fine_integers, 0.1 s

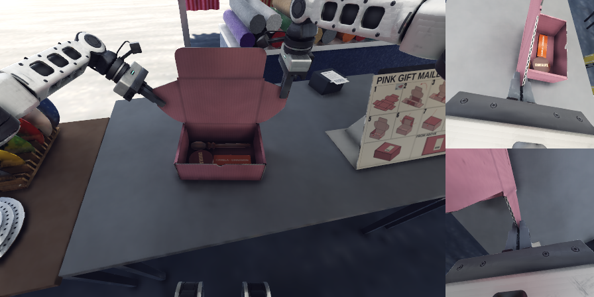R 586 -181 216, 0 0 -100, 100 -2 0, 2. L 589 194 182, -1 -68 -73, -100 1 0, 2. Base. Head 0 50. Camera 115 1 518, 64 0 -77, 0 -100 0
58606,-18101,21577,-22376,-22043,-13,217,58938,19411,18223,17696,-17931,6996,226,0,0,0,9,8743

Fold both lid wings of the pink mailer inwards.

58667,-18086,20777,-22348,-22034,57,0,58945,18898,17611,17654,-17943,6931,13,-18,-6,-5,9,8740
